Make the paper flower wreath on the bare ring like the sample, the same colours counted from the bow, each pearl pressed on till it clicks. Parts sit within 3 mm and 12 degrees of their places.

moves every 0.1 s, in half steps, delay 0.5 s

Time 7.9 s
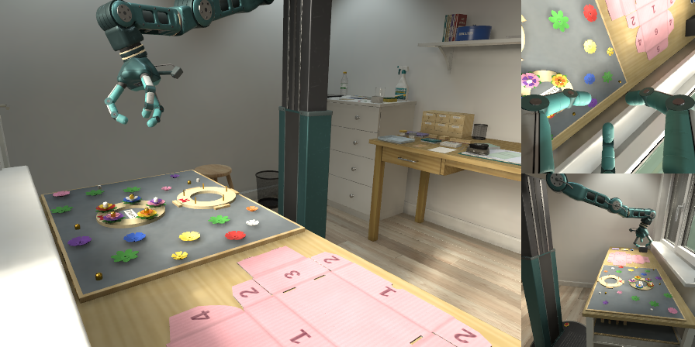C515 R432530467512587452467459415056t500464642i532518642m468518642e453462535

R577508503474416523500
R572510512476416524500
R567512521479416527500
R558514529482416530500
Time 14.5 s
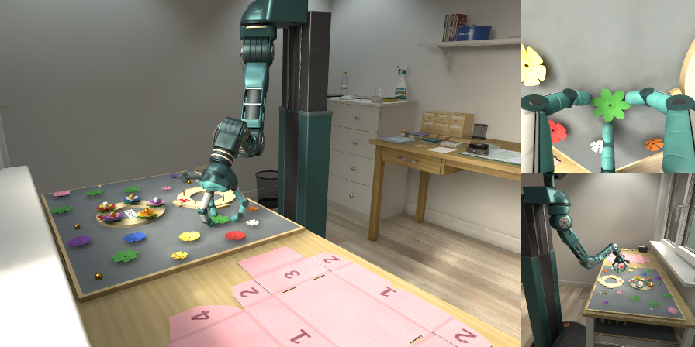C515 R473598482500600500550500586056t500464642i532518642m468518642e491561559

Ri500500502
Rt500498501i499500500m501499500
Rt500500499
hold
R498498499t500501499i499499499
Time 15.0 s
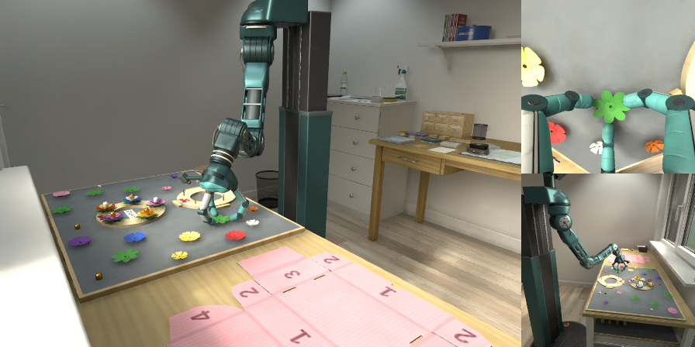C515 R473599482500600500550500586047t500469638i528516637m472516637e491561560

R500496500i499499499m501499499
R501486504t500501499
R500476513500504500500t500502498i498499499m502499499
R499464535501512498500i498499499m502499499
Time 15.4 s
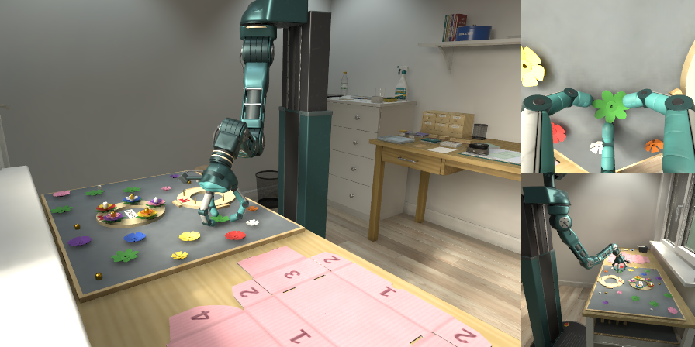C515 R473599482500600500550500586048t500467639i528516638m472516638e491561560

R498460560500518500500
R497468585500526500500t500501499
R497482597500530500500
R496490601503532499500
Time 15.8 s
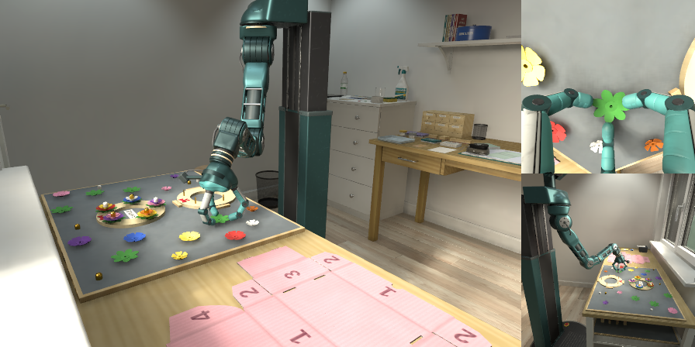C515 R473598482500600500550500586046t500467638i527515637m473516637e491561560

R496494599503530499500
R498492581502526501500
R499490558502518501500
R499494529
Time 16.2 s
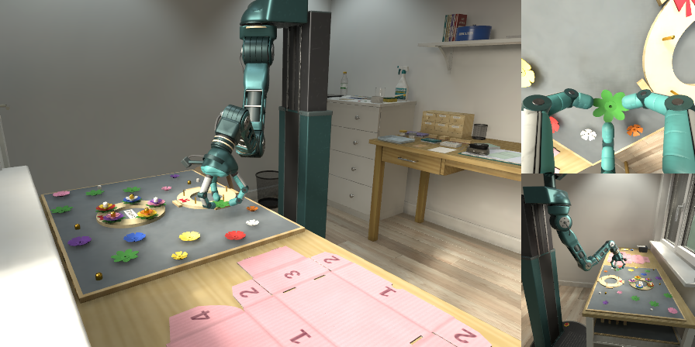C515 R473591494500600499561500580045t500468637i526515637m473515637e492564566

hold
hold
hold
R500510500
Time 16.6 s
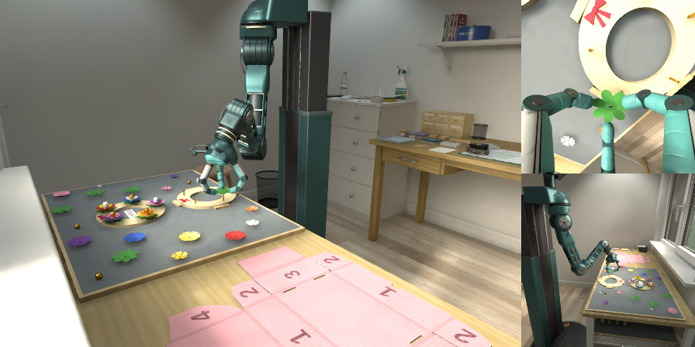C515 R472589513500600499576500565045t500468636i526515637m473515637e494569578

R499522502
R499524502
R499520502
R500518500
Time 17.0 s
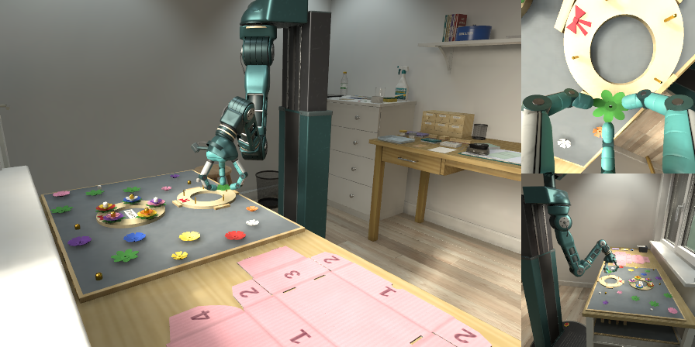C515 R472588517500600500578500562045t500468636i526515637m473515637e494570580

R500518500
R500518500
R500518500
R500512500
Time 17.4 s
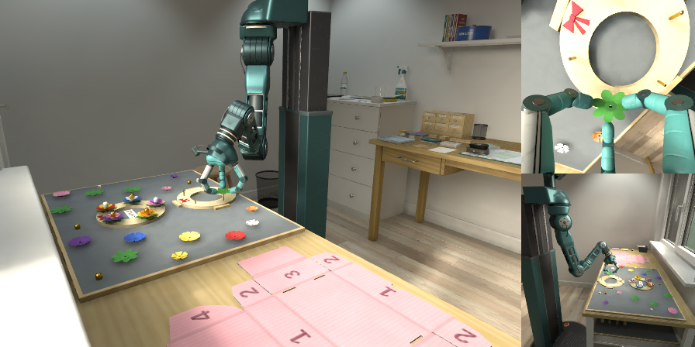C515 R472591517500600500578500562045t500468636i526515637m473515637e494570582

hold
hold
R500500500
hold
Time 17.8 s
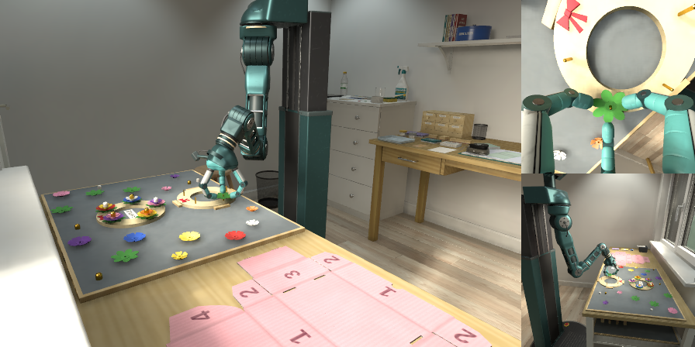C515 R472595517500600500578500563045t500468636i526515637m473515637e495571584

Rt500500501i500500501m500500501
Rt500498504i503502504m497502504
Rt500496506i505503506m495503506
Ri506503506m495503506
Rt500496503i505503504m496502504
Rt500499500m498501501
Ri501501501
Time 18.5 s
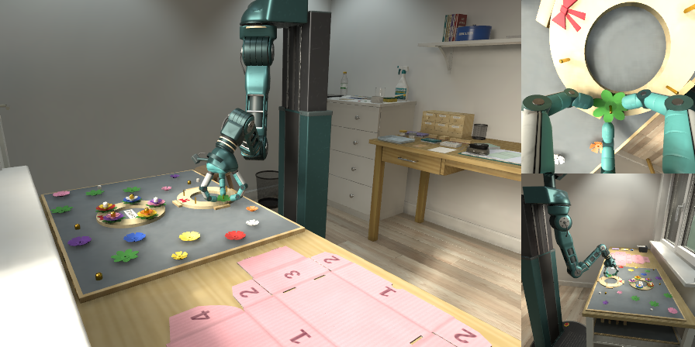C515 R472597517500600500578500563045t500468637i526515637m473515637e495571585

R498498499i501501500m500500499
R493484502500502500500t500499500
R484468503500504500500t500499501
R458464508500510500500i499500500
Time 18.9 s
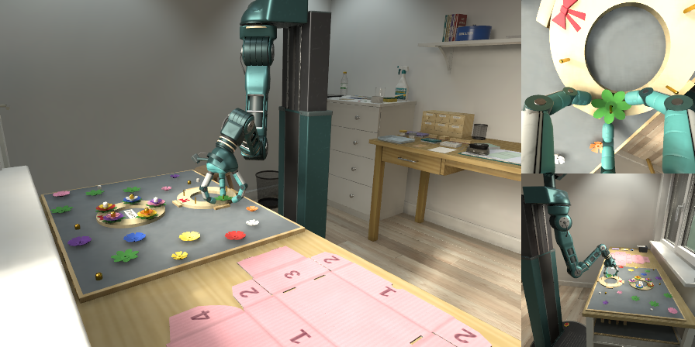C515 R472596517500600500578500563056t500464643i531518643m468518643e495571585

R429472511500516500500
R405484514500520500500
R393494519500522500500
R391500520500524500500
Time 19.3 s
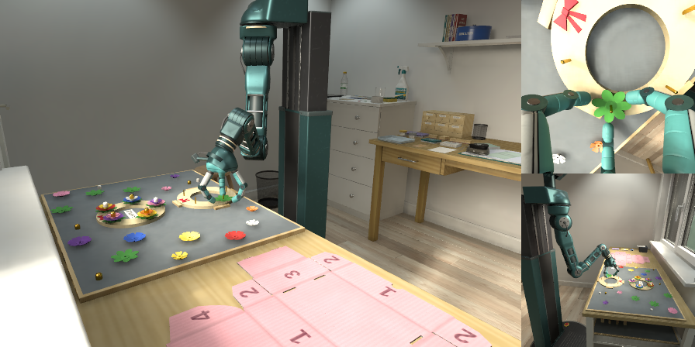C515 R472595517500600500578500562058t500464642i533519643m468519643e494571584

R393502521501524503500
R392500519501526503500
R392500519499526502500
R392500519499524502500
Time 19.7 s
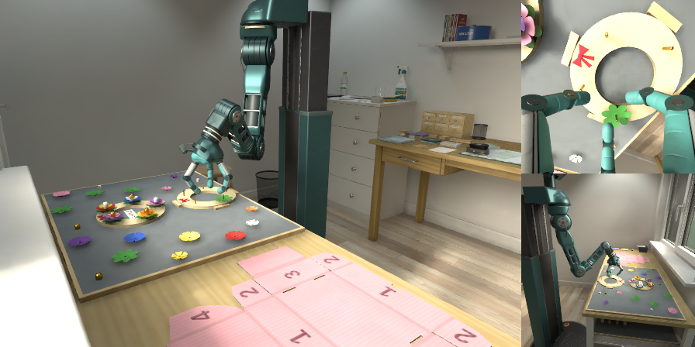C515 R459589519501600500584499554058t500463643i532519643m468519642e490570580

R393500519499524502500
R393500519499524502500
R392502519499524502500
R392500519501524503500
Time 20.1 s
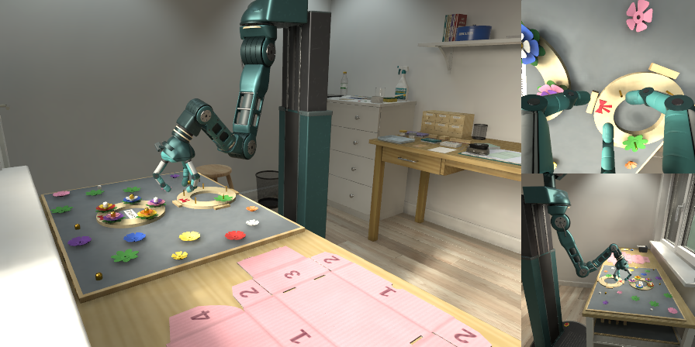C515 R436590524501600501592499538058t500463643i532518643m468519642e481567577

R392500519502524501500
R393500519499524502500
R393500519499524502500
R393500519499524502500
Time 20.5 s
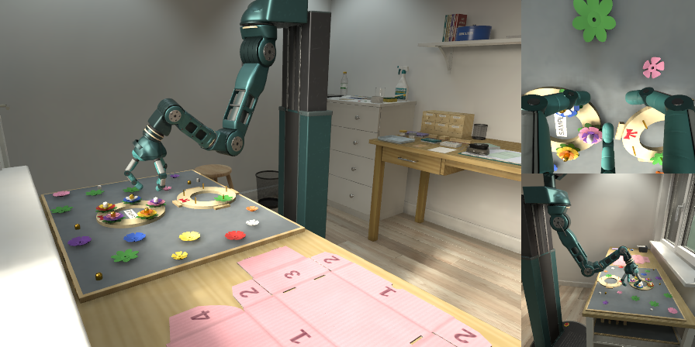C515 R413590528501600500598499521058t500463643i532518643m468519642e470563574

R396500518499522502500
R416500516499518502500
R440500511499514502500
R467500504
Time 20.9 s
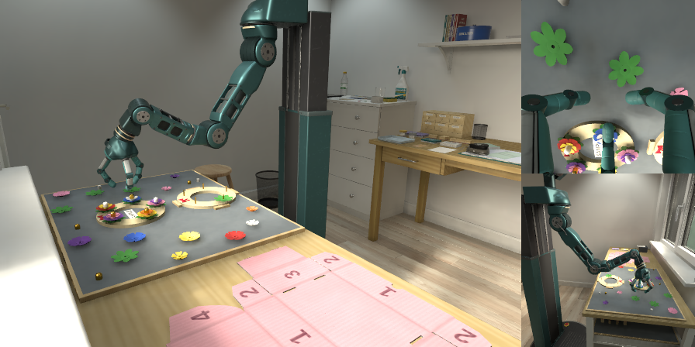C515 R390590532501600500600499504058t500463643i532518643m468519642e456555571

hold
hold
hold
R496516501t500501500m501499500
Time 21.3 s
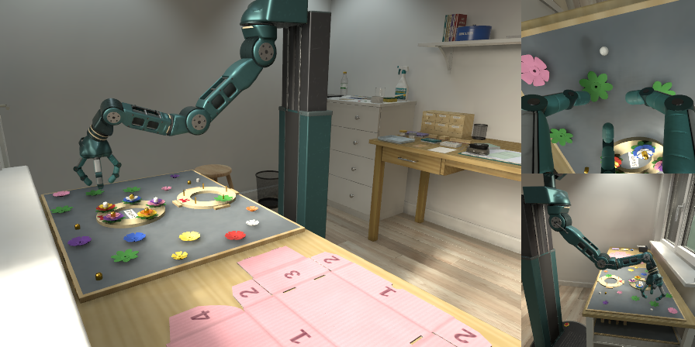C515 R370590536501600500599499488058t500463643i532518643m468519642e442542568

R493530502t500501499i500500499
R493532502
R496526501
R498520499
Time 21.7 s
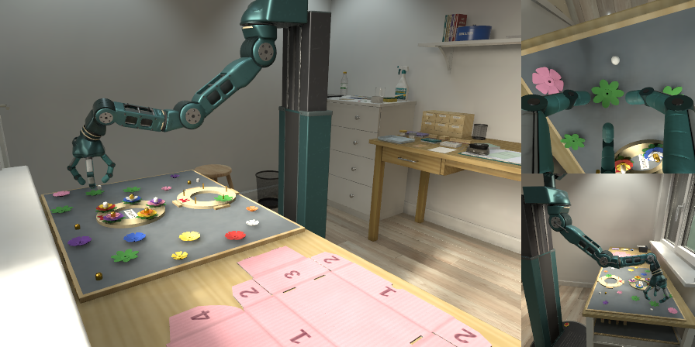C515 R366590536501600500599499485058t500463643i532518643m468519642e439539568

R500516500
R500508500
hold
hold
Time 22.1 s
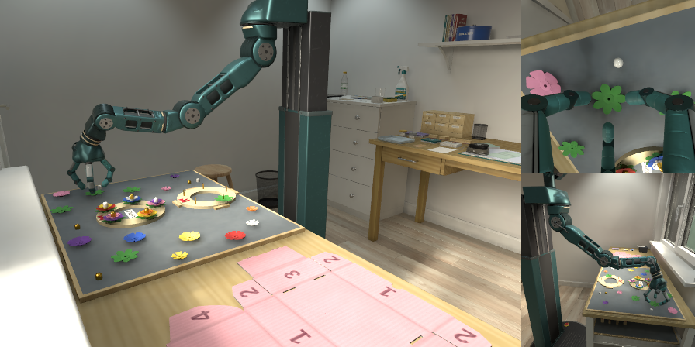C515 R365595537501600500599499485056t500464642i532518642m469518642e438538568

R500502500t500501498i497499496m502499496
R500506500t500504494i496497494m504498494
Rt500504495
R500502500i496498497m504498497
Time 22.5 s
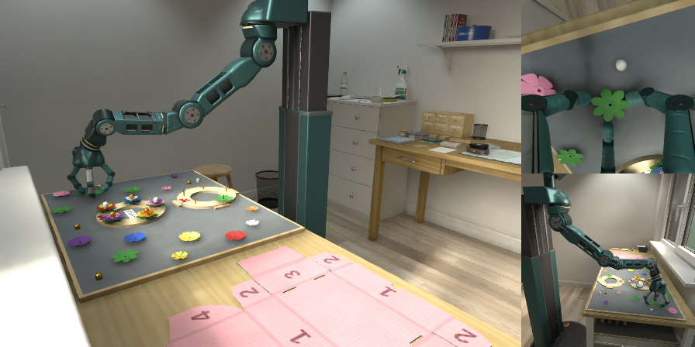C515 R364598537500600500599500485056t500464642i532518642m469518642e438538568

Rt500500503i499499500m501499500
Rt500499503i499499500m501499500
R500500500t500500501i498499499m502499499
Rt500502498i497499499
R500498500
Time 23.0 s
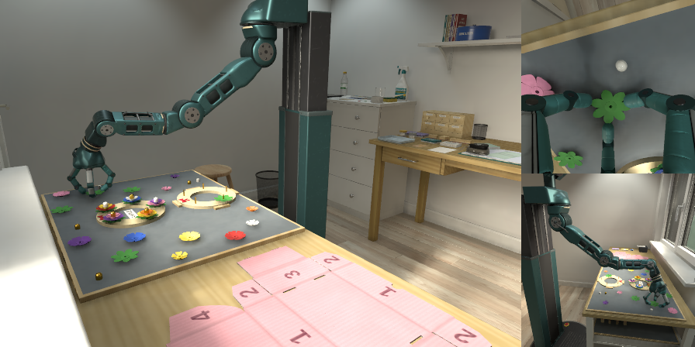C515 R364599537500600500599500485049t500467638i528516637m472516638e438538568

R500494500m502499499
R506484500
R516472501500498500500
R544464505500494500500
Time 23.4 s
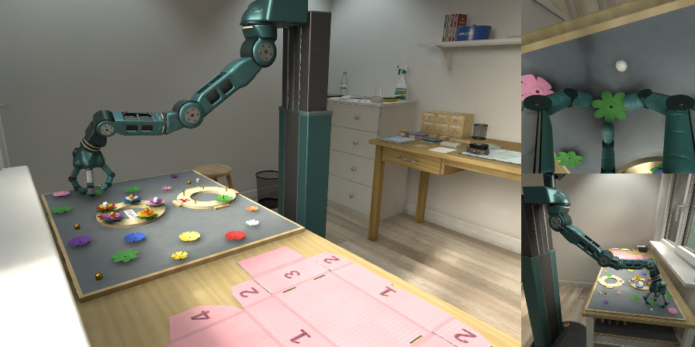C515 R364599537500600500599500485047t500466640i527516637m473516637e438538568

R573464508500492500500
R598476510500490500500
R610488511501488498500
R615496513501486498500
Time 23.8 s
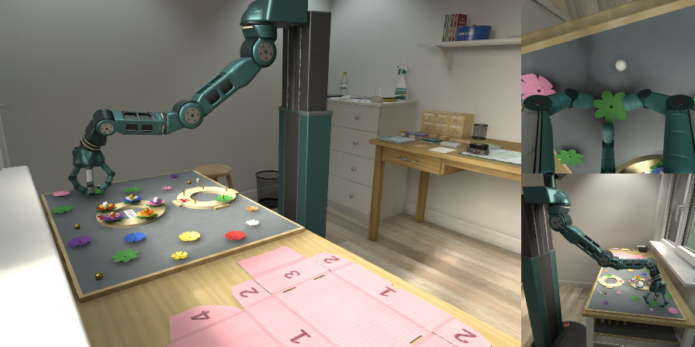C515 R365597537500600500599500485046t500468638i527516637m473515637e439539568

R614498510501486498500
R616500511501486498500
R616500511503486499500
R616500511503486499500
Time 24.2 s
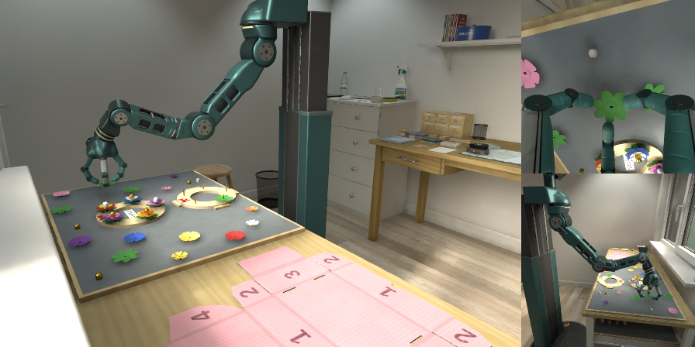C515 R378591538499600499600501490046t500468638i527516637m473515637e449550571

R614498510501488498500
R613500512501488498500
R615500513501486498500
R616496511501486496500
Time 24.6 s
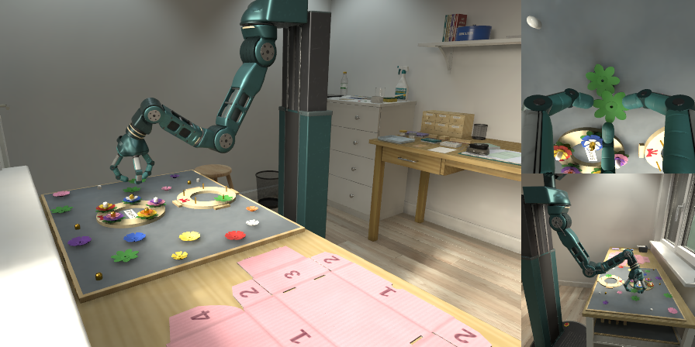C515 R401590540499600499600501500046t500468638i527516637m473515637e465562577

R610492509501488496500
R589492509501490498500
R565496506501492498500
R535498503
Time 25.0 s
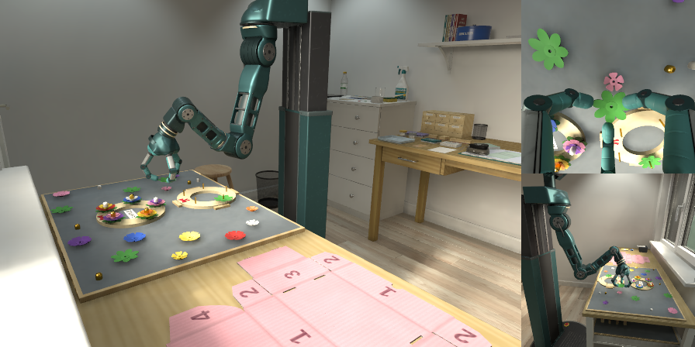C515 R425589543499600500600501509046t500468638i527516637m473515637e480569585

hold
R500500500
hold
R500502500
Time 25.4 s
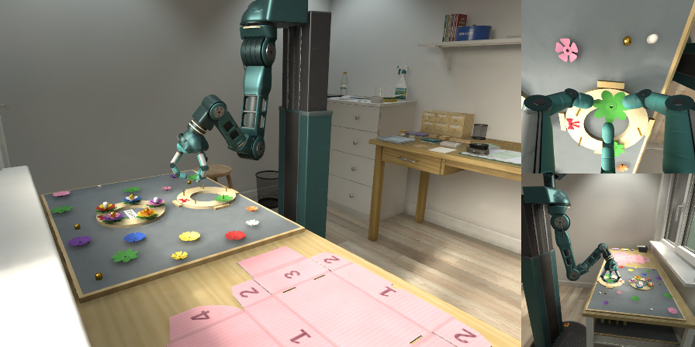C515 R447588545499600500598501518046t500468638i527516637m473515637e491572592

R500512500
R498522499
R498524499
R498520499
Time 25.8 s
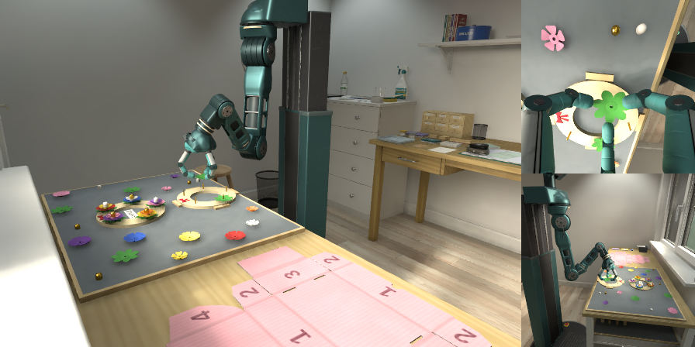C515 R452588545500600500598500520046t500468638i527516637m473515637e493572594

R500518500
R500518500
R500518500
R500518500
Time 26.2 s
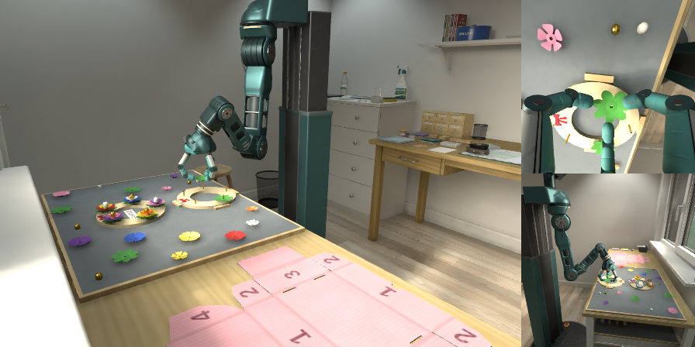C515 R452590545500600500598500520046t500468638i527516637m473515637e493572595

R500512500
hold
hold
hold
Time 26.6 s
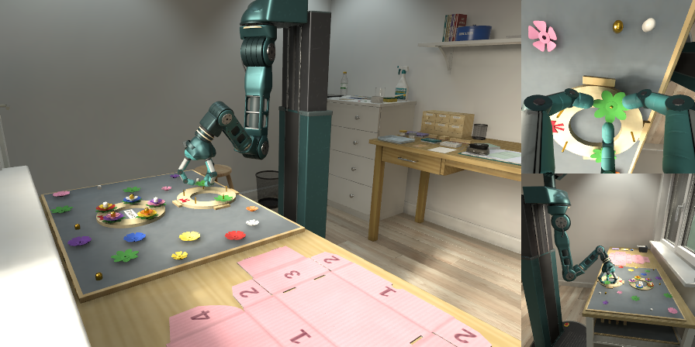C515 R452594545500600500598500520046t500468638i527516637m473515637e494573597

Rm502499500
Rt500498502i501500502m499501502
Rt500496504i504502505m496502505
Rt500495505i505503506m495503506
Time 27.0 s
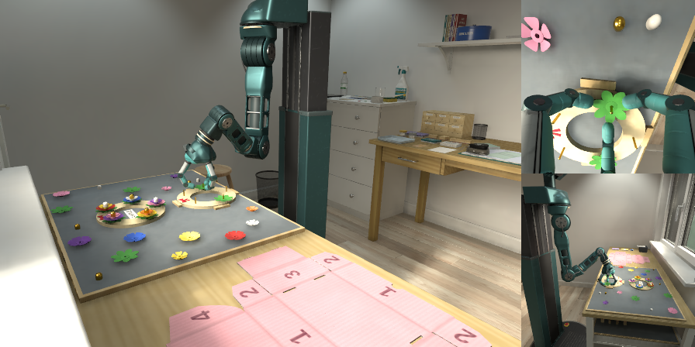C515 R452597545500600500598500520046t500468638i527516637m473515637e495573599

Rt500497503i505503505m495503505
Ri504502503
Ri501501501
hold
R500498500
